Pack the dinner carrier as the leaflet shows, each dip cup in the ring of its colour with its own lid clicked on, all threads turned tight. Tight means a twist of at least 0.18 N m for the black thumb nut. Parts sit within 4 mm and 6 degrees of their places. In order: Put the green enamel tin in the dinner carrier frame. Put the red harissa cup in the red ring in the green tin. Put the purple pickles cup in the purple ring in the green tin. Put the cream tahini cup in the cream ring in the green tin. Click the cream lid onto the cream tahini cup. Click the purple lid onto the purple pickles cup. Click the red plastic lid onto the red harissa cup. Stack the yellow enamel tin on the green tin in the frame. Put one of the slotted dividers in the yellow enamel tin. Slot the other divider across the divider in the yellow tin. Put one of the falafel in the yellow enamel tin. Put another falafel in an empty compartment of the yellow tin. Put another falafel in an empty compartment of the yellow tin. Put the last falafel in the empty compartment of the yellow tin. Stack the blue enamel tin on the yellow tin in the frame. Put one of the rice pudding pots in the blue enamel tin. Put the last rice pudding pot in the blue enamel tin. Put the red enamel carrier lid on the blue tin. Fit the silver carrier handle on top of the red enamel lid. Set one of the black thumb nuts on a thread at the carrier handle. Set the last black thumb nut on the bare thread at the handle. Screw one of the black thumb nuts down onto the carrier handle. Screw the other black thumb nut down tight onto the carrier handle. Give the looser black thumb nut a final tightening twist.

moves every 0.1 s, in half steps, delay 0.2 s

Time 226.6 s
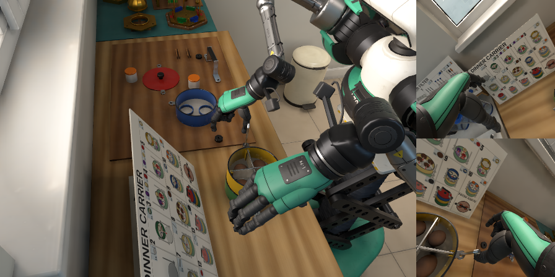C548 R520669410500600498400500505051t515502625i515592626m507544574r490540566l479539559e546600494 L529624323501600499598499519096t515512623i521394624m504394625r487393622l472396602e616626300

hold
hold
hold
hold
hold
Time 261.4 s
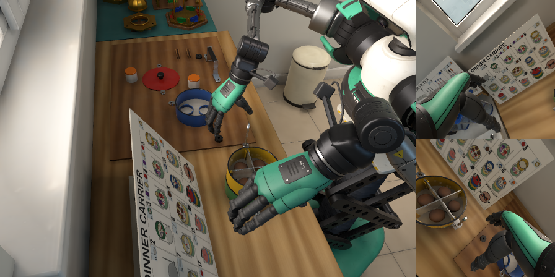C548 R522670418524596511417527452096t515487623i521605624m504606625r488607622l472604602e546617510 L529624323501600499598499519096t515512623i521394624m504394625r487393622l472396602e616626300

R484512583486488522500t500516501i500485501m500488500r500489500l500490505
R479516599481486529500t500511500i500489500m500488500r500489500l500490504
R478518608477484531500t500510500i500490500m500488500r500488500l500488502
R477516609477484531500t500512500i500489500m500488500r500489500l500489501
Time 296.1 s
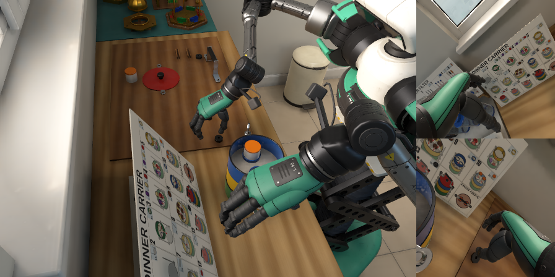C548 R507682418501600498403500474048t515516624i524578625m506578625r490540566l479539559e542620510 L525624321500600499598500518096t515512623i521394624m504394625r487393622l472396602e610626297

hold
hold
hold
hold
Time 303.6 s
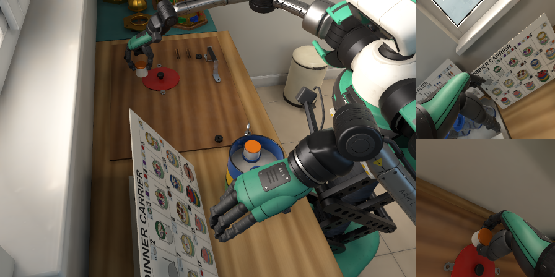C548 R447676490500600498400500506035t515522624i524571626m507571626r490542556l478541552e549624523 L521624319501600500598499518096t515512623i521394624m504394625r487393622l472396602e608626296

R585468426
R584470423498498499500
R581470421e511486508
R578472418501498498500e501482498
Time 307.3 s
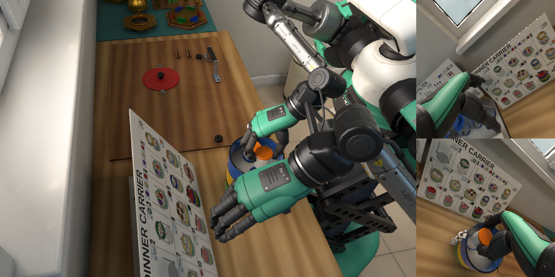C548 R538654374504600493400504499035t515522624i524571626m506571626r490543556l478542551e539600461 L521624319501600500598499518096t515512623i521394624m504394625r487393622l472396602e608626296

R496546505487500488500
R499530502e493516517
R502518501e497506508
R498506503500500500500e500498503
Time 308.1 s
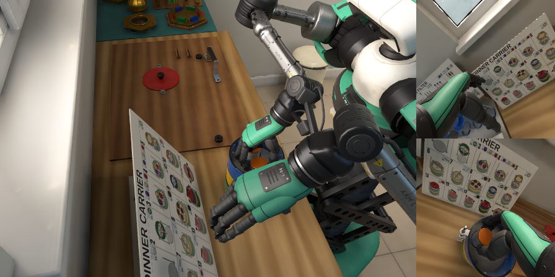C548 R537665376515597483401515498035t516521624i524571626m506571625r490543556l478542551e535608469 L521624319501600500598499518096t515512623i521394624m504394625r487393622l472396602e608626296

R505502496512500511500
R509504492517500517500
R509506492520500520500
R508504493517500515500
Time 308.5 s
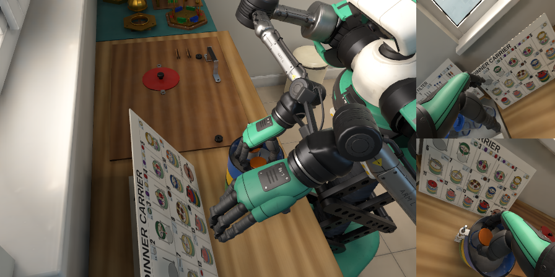C548 R537666376511599488401510498035t515521624i524571626m506571625r490543556l478542551e535607467 L521624319501600499598499518096t515512623i521394624m504394625r487393622l472396602e608626296

R506502495510500510500
hold
hold
hold
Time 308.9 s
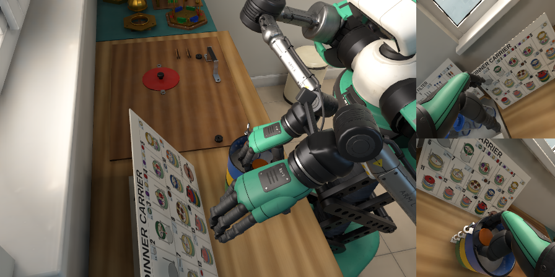C548 R538667375501600498400501499035t515521624i524571626m506571625r490543556l478542551e538605459 L521624319501600499598499518096t515512623i521394624m504394625r487393622l472396602e608626296

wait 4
Rt500505499i500497499m500497499
Rt500499500i500499500m500499500
Ri500501500m500501500
Rt500499500i500502500m500502500
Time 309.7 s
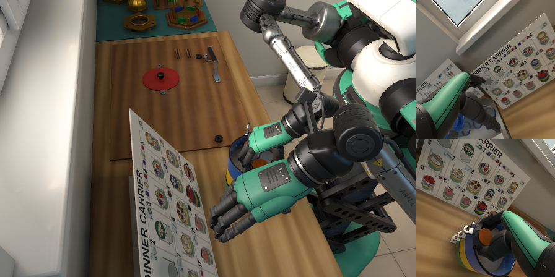C548 R538667375501600498400501499035t515521624i524571625m506571625r490543556l478542551e538605458 L521624319501600499598499518096t515512623i521394624m504394625r487393622l472396602e608626296

Rt500499500i500503500m500503500
R503496500t500498500i500503500m500503500
R501474498t500496500i500505500m500505500r500498504l500498503
R500448500t500497500r500499503l500499503
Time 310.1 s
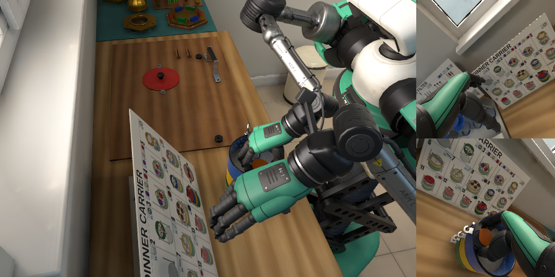C548 R537667375501600498400501499039t514519624i524573625m506573626r490543556l478542551e538605458 L521624319501600499598499518096t515512623i521394624m504394625r487393622l472396602e608626296

R495418506502498501500r500498507l501498506e509466519
R489406519502496501500r500500504l500500504e510460530
R467430545500490500500r500500504l500500503e500474564
R448472571500486500500r500500502l500500502e487500595
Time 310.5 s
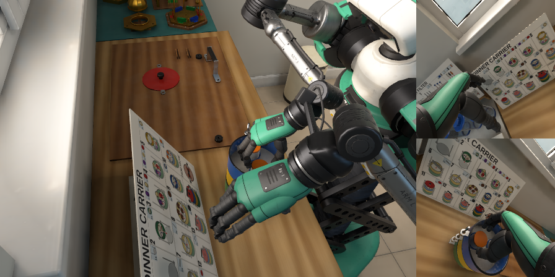C548 R537658375501600498400501498047t514516624i524578626m506578626r490542560l478541554e539601459 L521624319501600500598499518096t515512623i521394624m504394625r487393622l472396602e608626296

R433506587500482500500r500500502e485518611
R431522591500482500500e491528617
R432530592501480498500r500499501l501500501e499536613
R434528590500480500500t501500500r500499501e509536616
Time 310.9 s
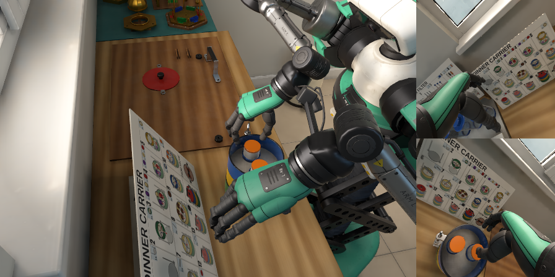C548 R528649387500600498401500489048t514516624i524578626m506578626r490541564l478540558e538599476 L521624319501600500598500518096t515512623i521394624m504394625r487393622l472396602e608625296

R435528589500480500500
R435528589502482501500r500499501l500499501
R434528590502482501500
R435530591500480500500r500500501
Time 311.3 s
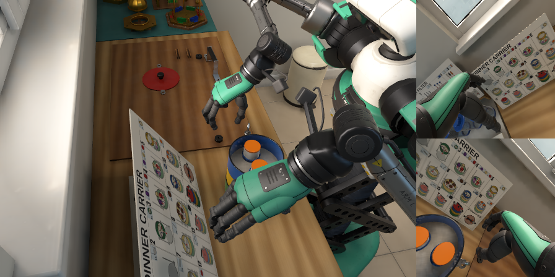C548 R514655405501600498403500476048t515516624i524578626m506578626r490541565l479540559e539607499 L521624319501600500598499518096t515512623i521394624m504394625r487393622l472396602e608626296

R438530591500480500500e543532584
R440528592500480500500
R441528593500480500500
R443530594500480500500
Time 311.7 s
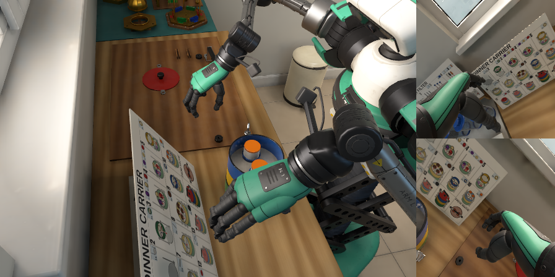C548 R503660420501600498407500464048t515516624i524578626m506578626r490540566l478539560e546615517 L521624319501600500598499518096t515512623i521394624m504394625r487393622l472396602e608626296

R444530596502480501500
R444528596500480503500
R448530598499480502500
R449530599500480500500e531516528
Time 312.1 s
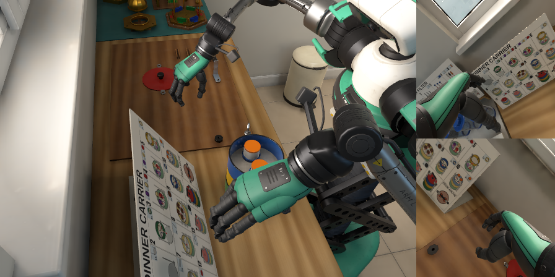C548 R489667441501600498413500450048t515516624i524578626m506578626r490540566l478539560e554621528 L521624319501600500598499518096t515512623i521394624m504394625r487393622l472396602e608626296

R451530600500478500500e523510519
R454528600502478501500
R455530601500478500500
R457530602500478500500
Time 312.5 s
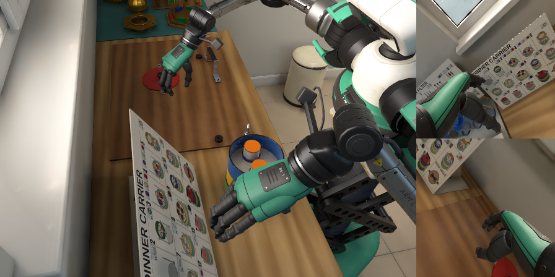C548 R479673461501600498421499439048t515516624i524578626m506578626r490540566l478539560e560624534 L521624319501600499598499518096t515512623i521394624m504394625r487393622l472396602e608626296

R457532602500478500500
R456530600502478501500
R456530600502478501500
R458530598502478501500
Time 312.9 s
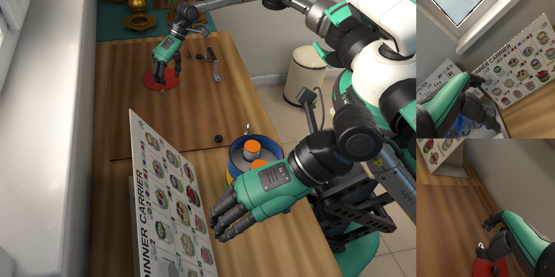C548 R469679481501600497431499428048t515516624i524578626m506578626r490540566l478539560e561628535 L521624319501600499598499518096t515512623i521394624m504394625r487393622l472396602e608626296

R465524584500482503500e469508472
R474518563500488503500
R487508535502494501500
hold
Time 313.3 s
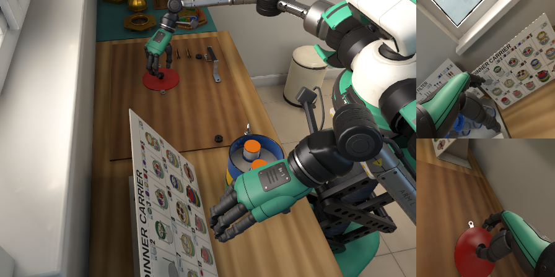C548 R462684498501600498441499420048t515516624i524578626m506578626r490540566l478539560e555631530 L521624319501600499598499518096t515512623i521394624m504394625r487393622l472396602e608626296

R499498502
hold
hold
hold
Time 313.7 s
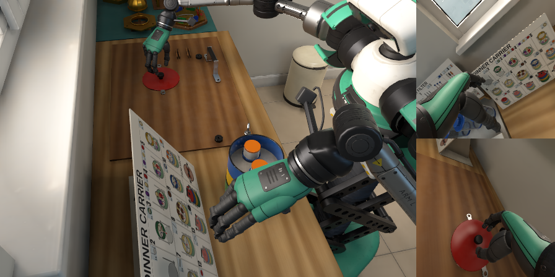C548 R459686504501600498444499417048t515516624i524578626m506578626r490540566l478539560e553631528 L521624319501600499598499518096t515512623i521394624m504394625r487393622l472396602e608626296

hold
R497514500t500505500i500495500m501495500
R494526501501500498500i500498500m500497500r500500499
R496536499t500502500i500498500m500498500r500500499
R497532500t500501500i500498500m500498500
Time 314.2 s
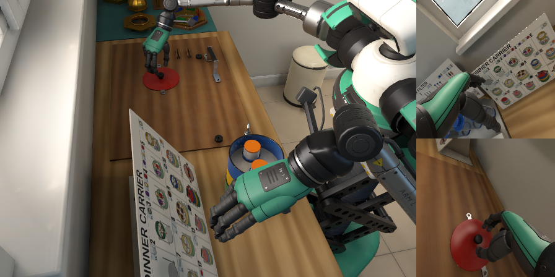C548 R459688505501600498444499417043t515518624i524576626m506576626r490540566l478539560e553631528 L521624319501600499598499518096t515512623i521394624m504394625r487393622l472396602e608626296

R500528500t500505499i500496499m500496499r500500499l501500499
R500520500t500501500i500499500m500499500r500500501l501500500
R501512498r500500501
R500504500i500501500m500501500
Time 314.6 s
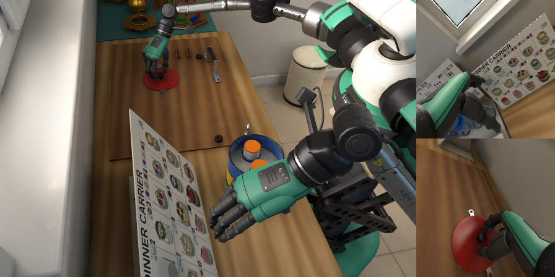C548 R458693505501600499444500417038t515520624i524573625m506573625r490540565l479539559e551634526 L521624319501600499598499518096t515512623i521394624m504394625r487393622l472396602e608626296

hold
R502500501
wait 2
Rt500505500i500496500m500495500
hold
Rt500505500i500496500
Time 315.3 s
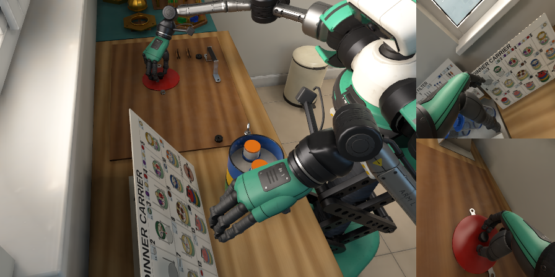C548 R458695504501600499444500417038t515520624i524573625m506573625r490540566l479539560e551635526 L521624319501600499598499518096t515512623i521394624m504394625r487393622l472396602e608626296

Rt500504500i500496500m500495500
Rt500504500i500496500
Rt500504500i500496500m500495500
Rt500504500i500496500m500495500
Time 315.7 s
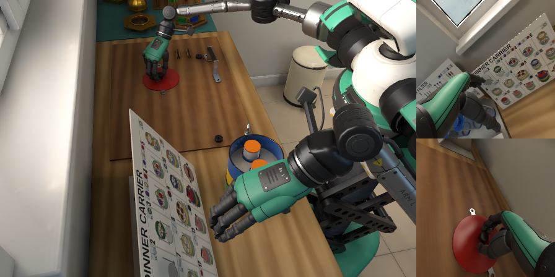C548 R458695504501600499444500417028t515526624i524569625m506568625r490540566l479539560e551635526 L521624319501600499598499518096t515512623i521394624m504394625r487393622l472396602e608626296

Rt499500500i500496500m500495500
Ri500501500m500498500
Rt500505499i499499500m500499499r500500499
Rt501511497i499498499m500498498r500500497l500500498
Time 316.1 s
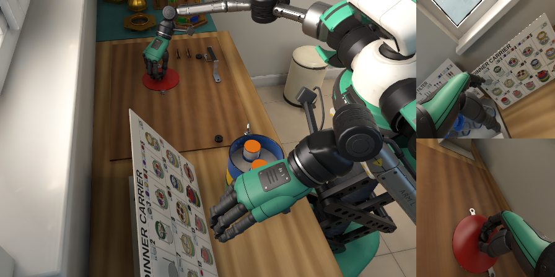C548 R458695504501600499444500417021t515528625i524564625m506562626r490540566l479539560e551635526 L521624319501600499598499518096t515512623i521394624m504394625r487393622l472396602e608626296

Rl500500497
Rt501506498r500500497
Rt500506499i500496499r500500497l501500497
Rm500497499r500500497
Rr500500497l501501498
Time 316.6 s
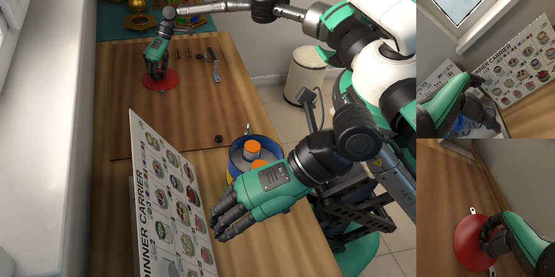C548 R458695504501600499444500417018t516531624i523565625m506563625r490540563l479539557e551635526 L521624319501600499598499518096t515512623i521394624m504394625r487393622l472396602e608626296

Rt500507498i499496499m500496499r500500497l500500498
R500494500i499495499l500500498
R500472500r500501497l500500498
R502448494t501508498m500496499l500501498
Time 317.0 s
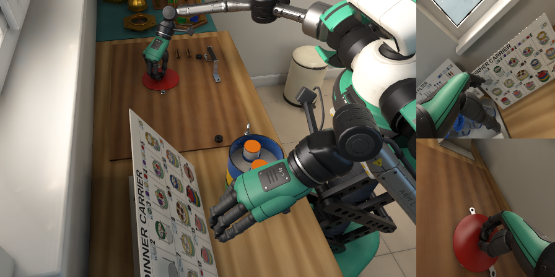C548 R458695504501600499444500417018t515531624i524565625m506562625r490540560l479540554e551635526 L521624319501600499598499518096t515512623i521394624m504394625r487393622l472396602e608626296

R511434468
R522434437t501509498r499501499l500501499
R529442410t501510497i499495498m500495498l500501499e522472521
R532452399r499502499e517474515
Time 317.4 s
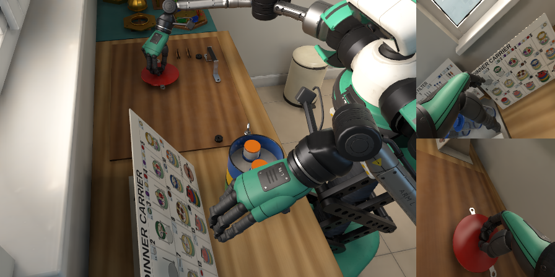C548 R459687502501600499444500417017t515531624i524564625m506562625r491541557l479540552e553632527 L521624319501600499598499518096t515512623i521394624m504394625r487393622l472396602e608626296

R533460395t501510497i499494498l500501499e505480506
R532462397l500501500e502484501
R533462395e498484496
R533458395e490484490
